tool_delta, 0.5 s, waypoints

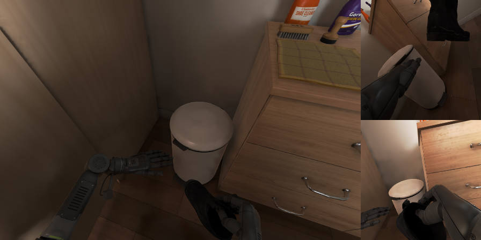R 112 483 119, -49 61 62, 63 -24 74, 0, tips 15 38 123, 21 50 124, 5 50 123, -12 48 121, -28 50 109. L -122 649 272, 33 94 11, -89 34 -30, 30, tips 55 -104 75, 27 -144 97, 4 -153 102, -18 -145 97, -40 -123 85. Base. Head 0 18. Camera 902, 0 75 66, 100 0 0

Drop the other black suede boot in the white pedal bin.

R500500499500500500500t505533483i498478487m500494497r501497498l500500500 L474462510500500500501t500500500i500500500m500500500r500500500 B500500500
